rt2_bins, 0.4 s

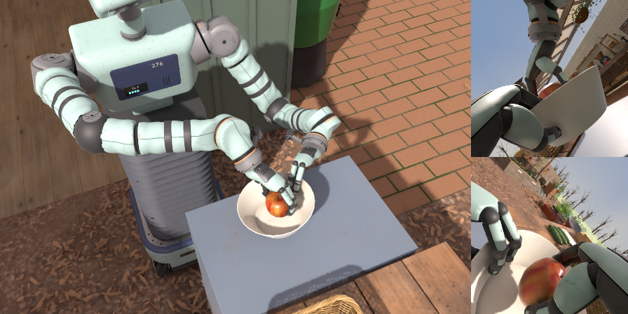R 615 182 131, 22 11 -97, 88 41 25, 55, tips 12 7 104, 18 75 106, 4 74 105. L 578 239 103, 52 -52 -67, -48 47 -74, 0, tips 12 -36 102, 18 -45 104, 3 -49 104. Camera 1073 -66 931, -60 20 -77, 36 93 -5

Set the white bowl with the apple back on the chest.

0 127 128 124 128 128 128 71 127 114 129 129 137 128 128 133 128 128 128 128 128 128 128 255 129 128 128 128 128 128 128 128 128
